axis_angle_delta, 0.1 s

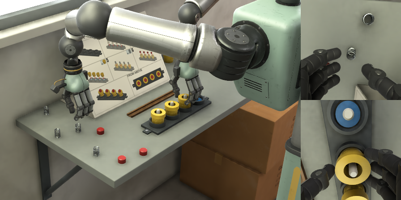R 416 -37 61, -4 0 -100, -100 -1 4, 51, tips 0 -32 145, 23 28 146, 0 36 147, -23 28 146. L 582 329 79, -6 0 -100, 100 1 -6, 31, tips 0 25 145, 23 -23 146, 0 -23 147, -23 -23 147. Base. Camera -557 1239 942, 58 -65 -49, -73 -68 3

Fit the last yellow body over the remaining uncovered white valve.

right position: 0.1 -0.1 0.8; rotation: -0.09 0.11 -0.99 0.3; gripper: 6.6; thumb: 0.0 -0.8 0.0; index: 0.0 1.1 0.0; middle: 0.0 0.6 -0.1; ring: 0.0 1.1 0.0
left position: 0.0 0.0 0.0; gripper: 3.0; thumb: 0.0 0.0 0.0; index: 0.0 0.0 0.0; middle: 0.0 0.0 0.0; ring: 0.0 0.0 0.0
base: 0.0 0.0 0.0
